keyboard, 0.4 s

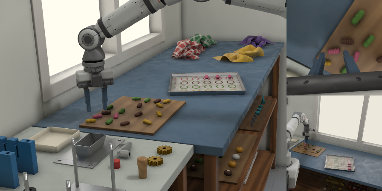R -169 442 1371, 0 100 -1, 96 0 28, 41. Base. Camera 490, -1 29 96, 100 5 0

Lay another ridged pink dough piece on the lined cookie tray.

> f19
